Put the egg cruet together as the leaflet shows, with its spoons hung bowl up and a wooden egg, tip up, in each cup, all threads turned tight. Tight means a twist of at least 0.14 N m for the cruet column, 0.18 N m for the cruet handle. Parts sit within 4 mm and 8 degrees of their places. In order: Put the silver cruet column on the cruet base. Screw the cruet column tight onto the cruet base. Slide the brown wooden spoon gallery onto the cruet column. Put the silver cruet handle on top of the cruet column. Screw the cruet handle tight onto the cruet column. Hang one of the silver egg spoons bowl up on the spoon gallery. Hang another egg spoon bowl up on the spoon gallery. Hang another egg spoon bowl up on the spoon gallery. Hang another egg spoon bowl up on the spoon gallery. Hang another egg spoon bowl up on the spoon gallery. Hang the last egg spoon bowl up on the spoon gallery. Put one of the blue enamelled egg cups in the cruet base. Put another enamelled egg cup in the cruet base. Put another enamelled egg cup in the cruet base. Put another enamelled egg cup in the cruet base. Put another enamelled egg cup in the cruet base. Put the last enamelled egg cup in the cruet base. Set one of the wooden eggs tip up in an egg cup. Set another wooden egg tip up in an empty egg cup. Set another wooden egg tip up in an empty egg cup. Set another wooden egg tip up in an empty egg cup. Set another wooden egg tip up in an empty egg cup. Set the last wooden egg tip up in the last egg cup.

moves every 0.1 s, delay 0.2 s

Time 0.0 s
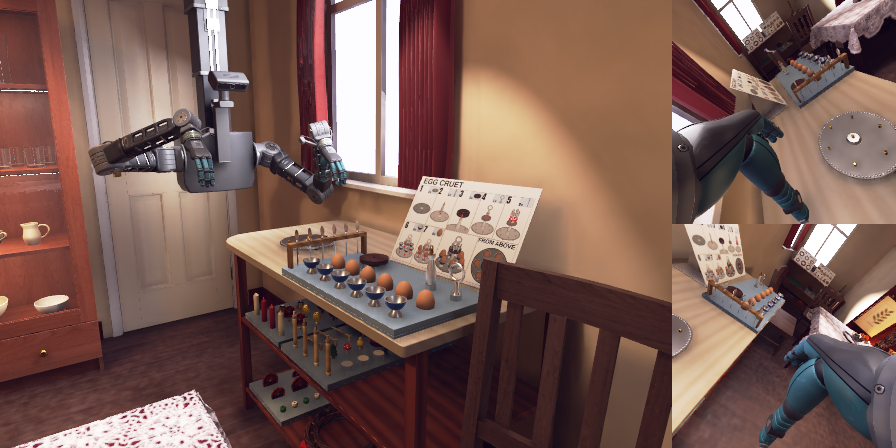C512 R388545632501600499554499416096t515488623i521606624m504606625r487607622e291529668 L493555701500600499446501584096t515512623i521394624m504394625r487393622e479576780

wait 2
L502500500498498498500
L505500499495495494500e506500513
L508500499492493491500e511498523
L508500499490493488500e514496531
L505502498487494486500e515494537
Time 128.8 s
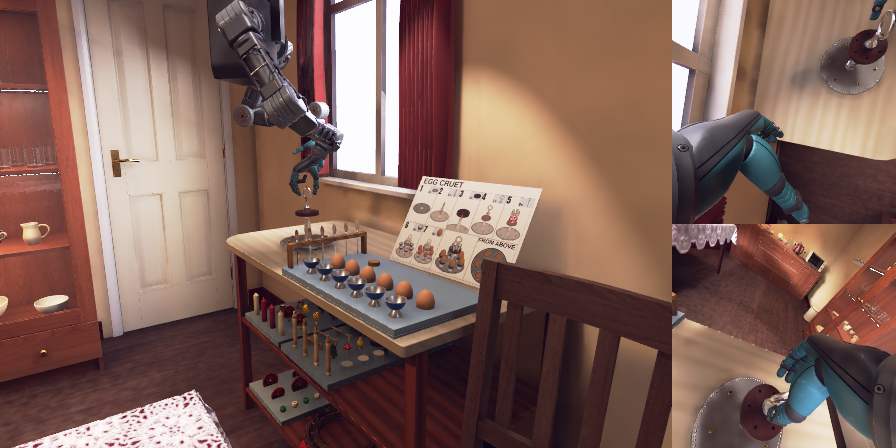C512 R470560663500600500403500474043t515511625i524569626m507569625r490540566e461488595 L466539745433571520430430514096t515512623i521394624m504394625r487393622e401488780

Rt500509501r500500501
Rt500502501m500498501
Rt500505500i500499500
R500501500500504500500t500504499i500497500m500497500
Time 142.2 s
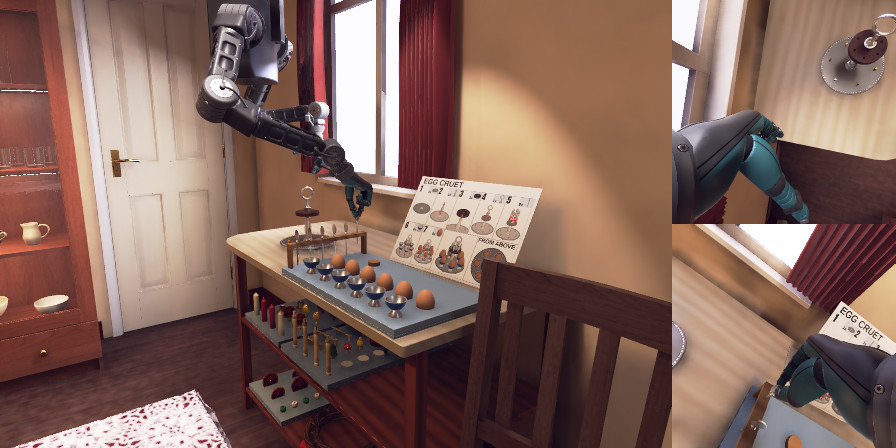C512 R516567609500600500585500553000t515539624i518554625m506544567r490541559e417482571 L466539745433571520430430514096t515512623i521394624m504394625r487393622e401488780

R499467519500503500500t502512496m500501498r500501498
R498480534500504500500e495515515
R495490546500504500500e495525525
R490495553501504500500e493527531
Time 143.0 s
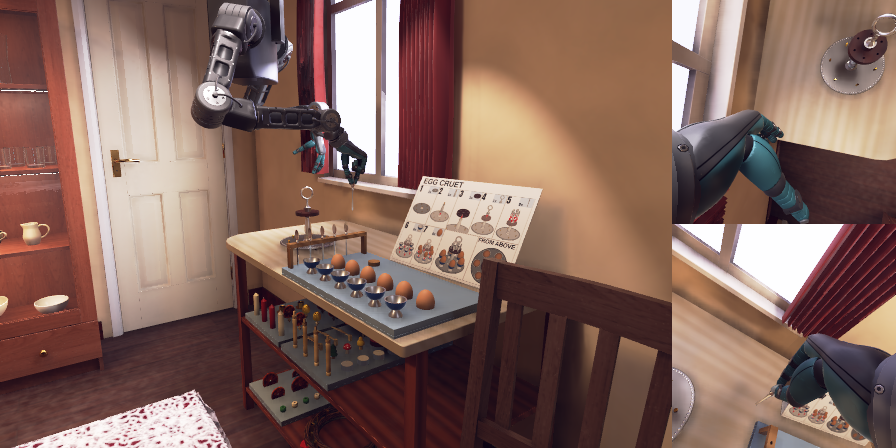C512 R512546633500600500589500545000t515539624i518554625m506545563r490542556e411488579 L466539745433571520430430514096t515512623i521394624m504394625r487393622e401488780

R450499519500505500500
R457506514500504500500t503512496r500501500
R467512510500503500500
R479514506
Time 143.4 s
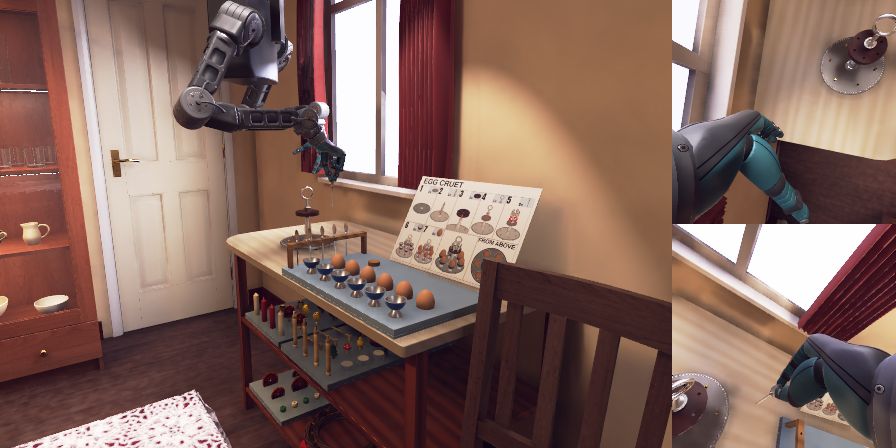C512 R493545645500600500592500539000t515539624i518554625m506545563r490542556e395488586 L466539745433571520430430514096t515512623i521394624m504394625r487393622e401488780

R489513504
R497509501
R499504500
hold
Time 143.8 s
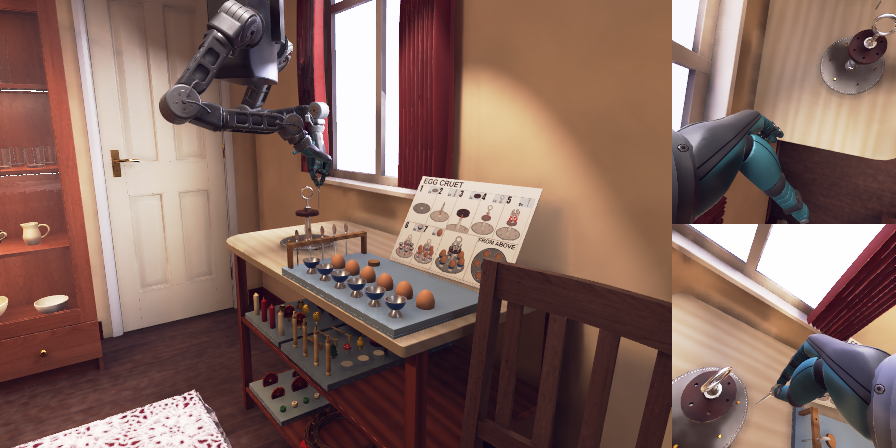C512 R484550648501600500593499536000t516539624i518554625m506545563r490543556e386486589 L466539745433571520430430514096t515512623i521394624m504394625r487393622e401488780

hold
R497500505
R494499510
R490499515
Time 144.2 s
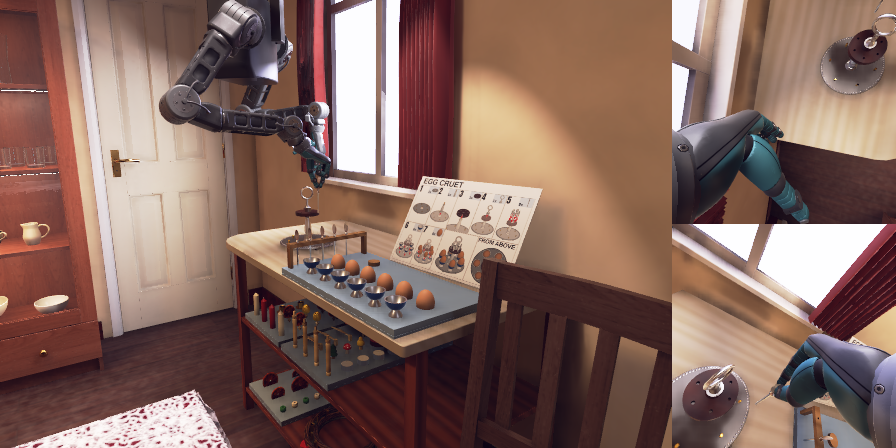C512 R483551648501600500593500536000t516539624i518554625m506545563r490543556e386486590 L466539745433571520430430514096t515512623i521394624m504394625r487393622e401488780

R488500517
R487501517
R489501515
R493501510t504512496
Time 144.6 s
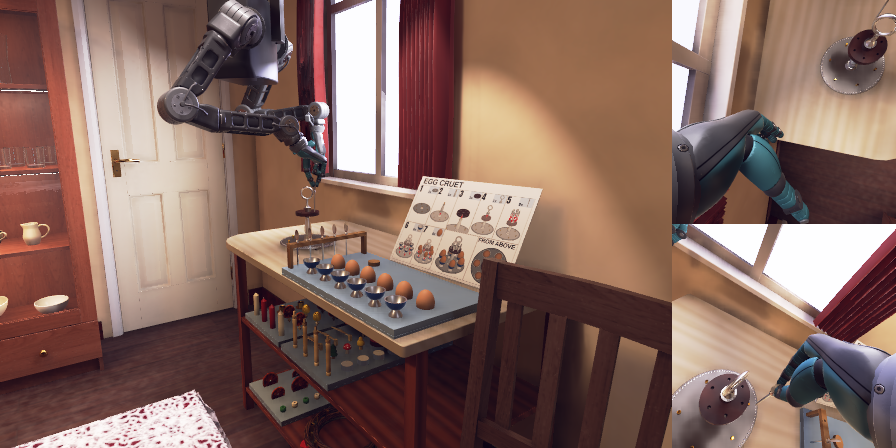C512 R479551655500600500593500536000t516539624i518554625m506545563r490543556e383486594 L466539745433571520430430514096t515512623i521394624m504394625r487393622e401488780

R495502506
R498503502
R499504500
R500505500
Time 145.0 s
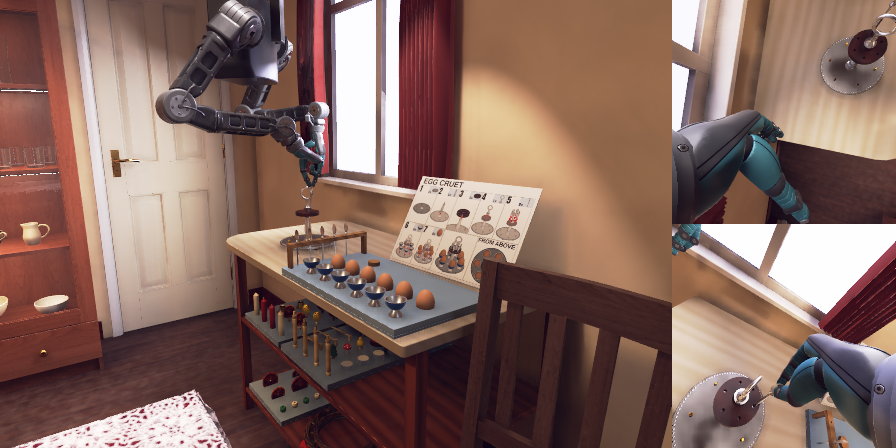C512 R476552658500600500593500536000t517539624i518554625m506545563r490543556e381487598 L466539745433571520430430514096t515512623i521394624m504394625r487393622e401488780

R500505500
R501504500
hold
R500500500
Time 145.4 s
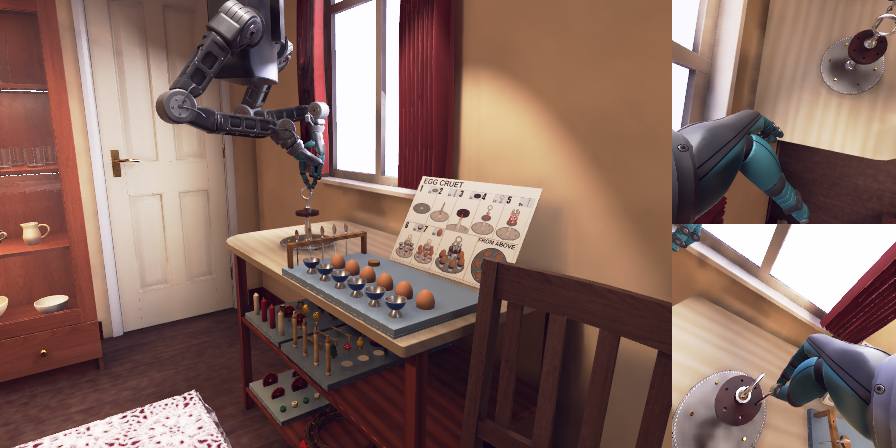C512 R476554658500600500593500536000t517539624i518554625m506545563r490543556e381487598 L466539745433571520430430514096t515512623i521394624m504394625r487393622e401488780

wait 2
R499505500
R498511500
R498519500
R499525500
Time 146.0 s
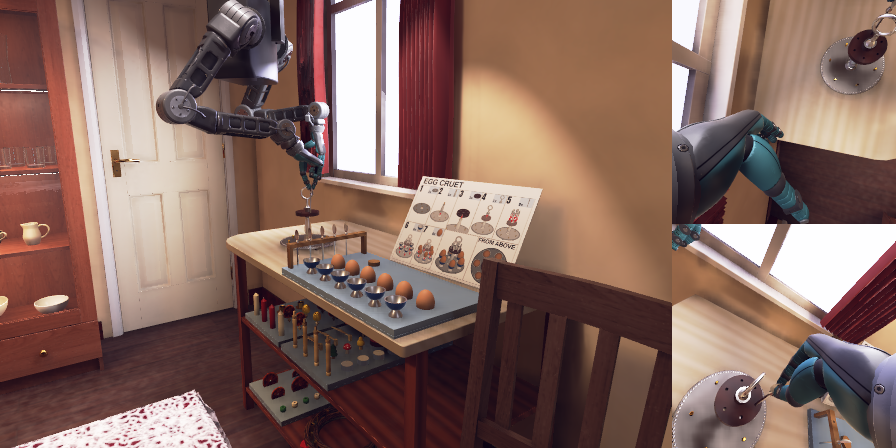C512 R476555658500600500593500536000t517539624i518554625m506545563r490543556e381487598 L466539745433571520430430514096t515512623i521394624m504394625r487393622e401488780

R500527501
R499525501
R499520501
R499514501t502509497i501491497
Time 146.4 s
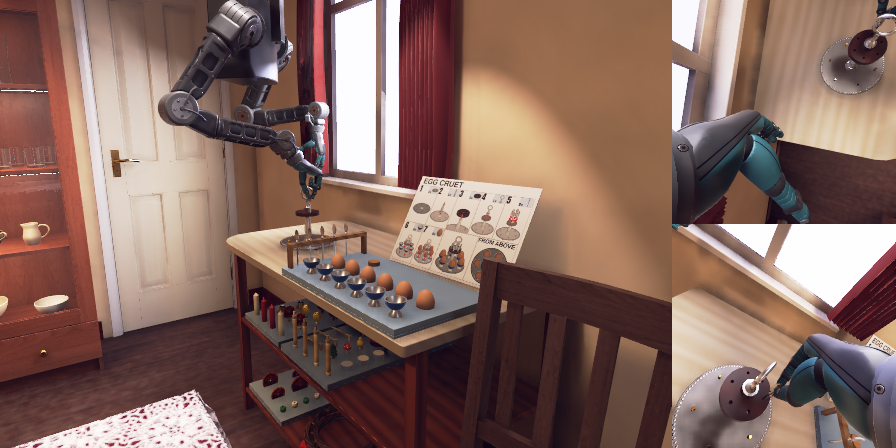C512 R476564658500600500593500536000t517539624i518554625m506545563r490543556e382488600 L466539745433571520430430514096t515512623i521394624m504394625r487393622e401488780

R500507500t501503499i500497499
R501502499t500499500i500501500
Rt500497500i500503500
Rt500496500i500504500
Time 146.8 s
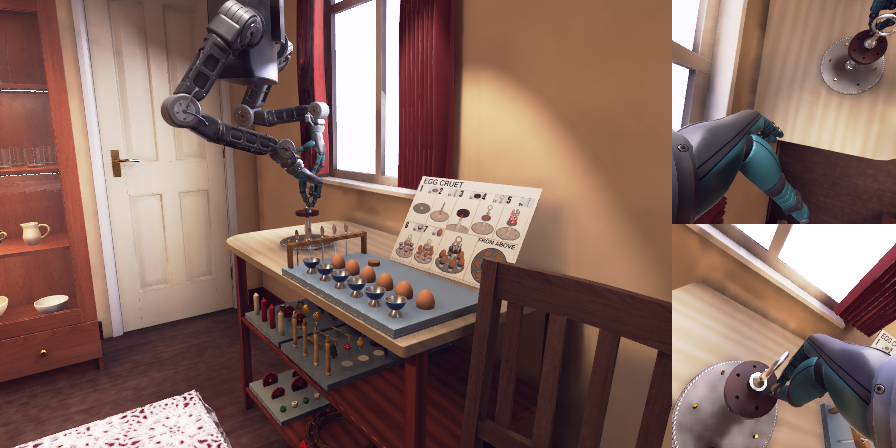C512 R476571659501600500593500536000t517539624i518554626m506545563r490543556e383490602 L466539745433571520430430514096t515512623i521394624m504394625r487393622e401488780

hold
Ri499503500m500499503r500499503
Rt499498500m500498504r500497506
R500500497t499501500i499499500m500497505r500497507
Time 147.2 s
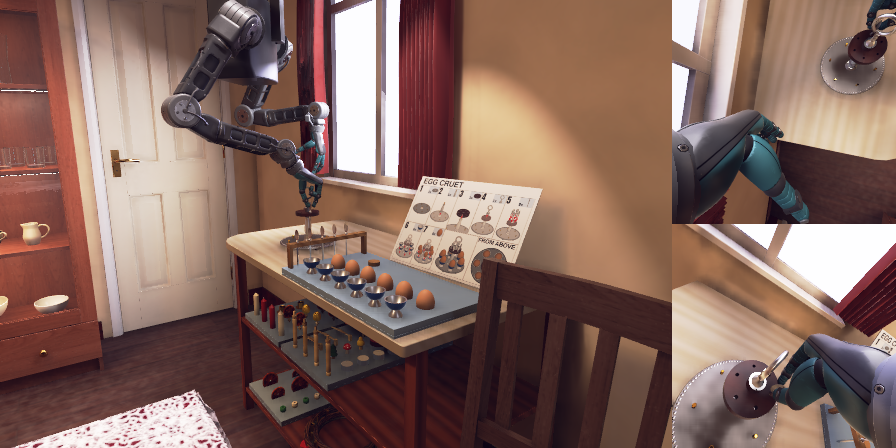C512 R476571658500600500593500536001t517535624i518558626m506545563r490543556e383490602 L466539745433571520430430514096t515512623i521394624m504394625r487393622e401488780

R502499491m500500506r500499506
R502499487500499500500t499501500i499499500r500500504
R499499486m500501504r500500503
R495500489500499500500
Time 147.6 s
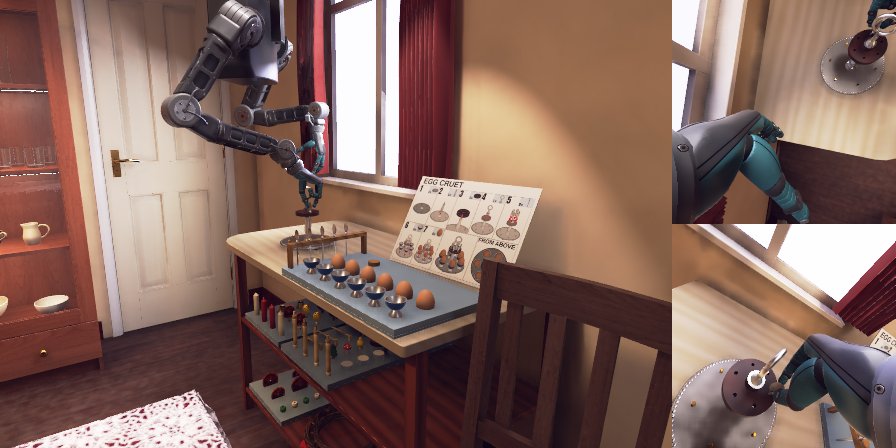C512 R476571658500600500593500536001t516535624i517559626m506542568r490540562e383489601 L466539745433571520430430514096t515512623i521394624m504394625r487393622e401488780

R490500495501499500500m500500502
R491500500500498500500
R494500505m500500501
R500500509500499500500
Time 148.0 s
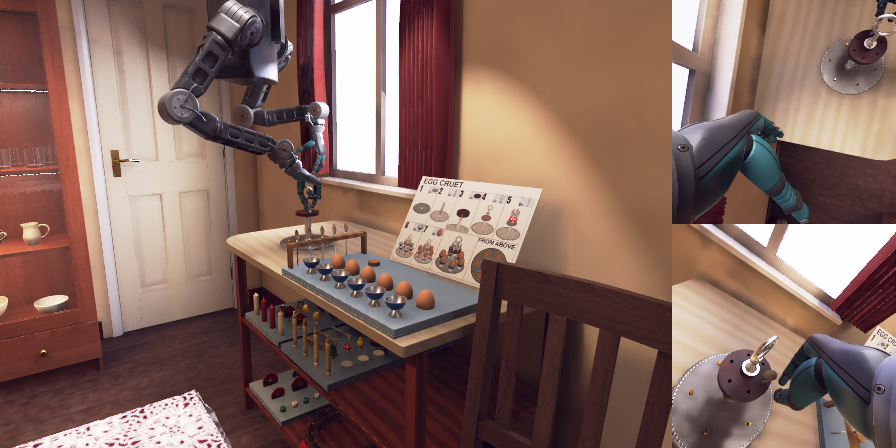C512 R474570653500600500593500538001t515535624i516558626m506543573r490540566e382487596 L466539745433571520430430514096t515512623i521394624m504394625r487393622e401488780

R505500509
R509500507
R509500506
R507500507
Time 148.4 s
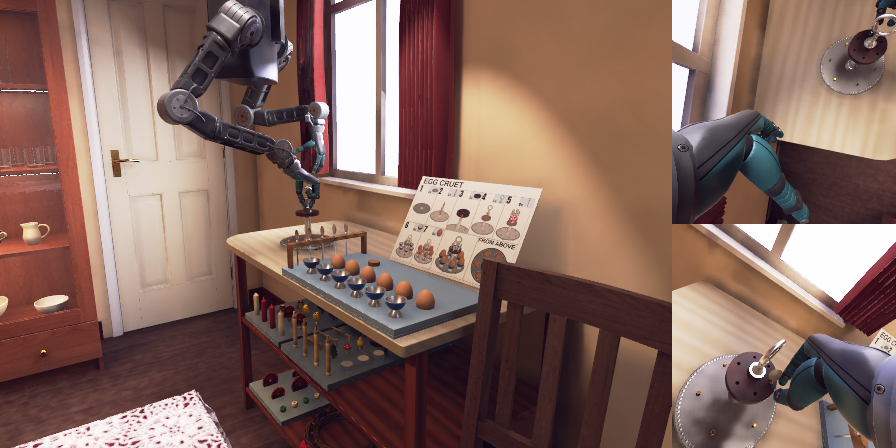C512 R474570655500600500592500539001t515535624i516558626m506543574r490540566e382488597 L466539745433571520430430514096t515512623i521394624m504394625r487393622e401488780

R502500506
R499500504
hold
R500500499
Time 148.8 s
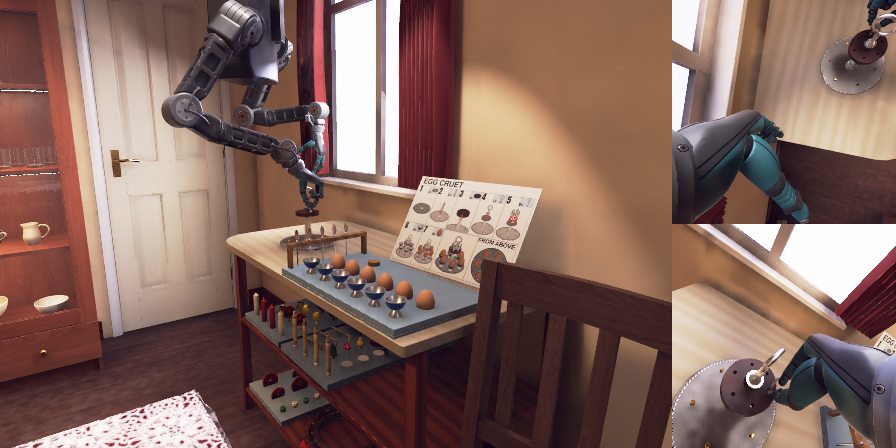C512 R476570657500600500592500539000t515535624i516558626m506543574r490540566e384490599 L466539745433571520430430514096t515512623i521394624m504394625r487393622e401488780

R501500495
R501500494
R501500496
hold
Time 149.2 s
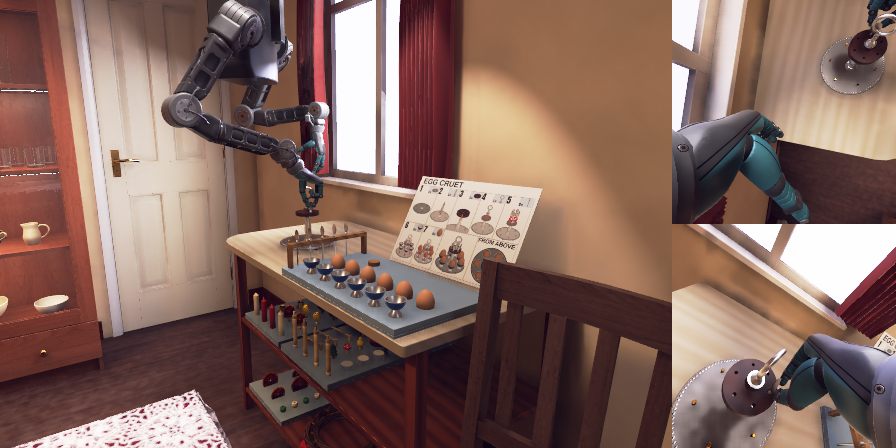C512 R476570657500600500592500539001t515535624i516558626m506543574r490540566e384489599 L466539745433571520430430514096t515512623i521394624m504394625r487393622e401488780

hold
R500494500t500495500i499505500
R500487499
R502478497
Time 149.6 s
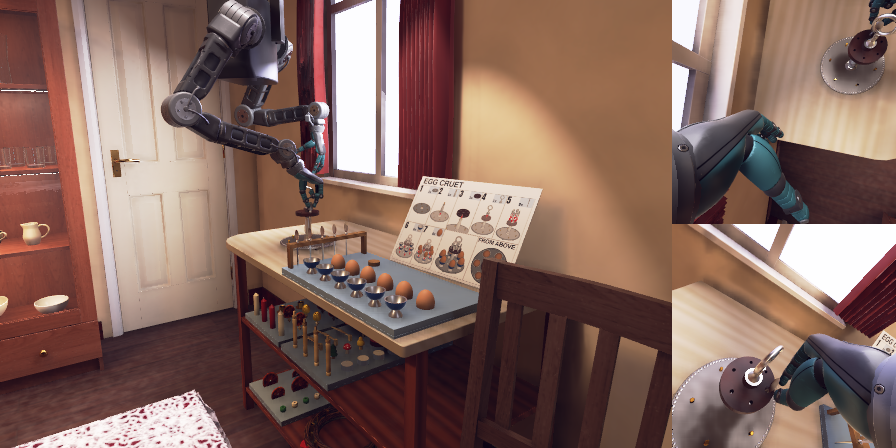C512 R476570656500600500592500539001t515535624i516558626m506543574r490540566e384489598 L466539745433571520430430514096t515512623i521394624m504394625r487393622e401488780

R504472494500499500500i500502500
R509476485500498501500
R515486475500498501500
R522496465500497500500
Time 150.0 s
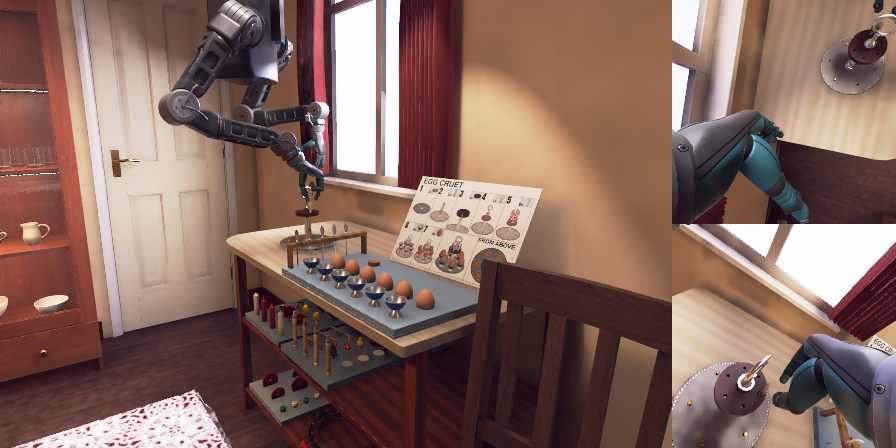C512 R477562655501600500592499540008t515531624i515563626m506544574r490540566e384487595 L466539745433571520430430514096t515512623i521394624m504394625r487393622e401488780

R525503458500496500500
R527507454500496500500
R527508454500497500500
R527508455500497500500
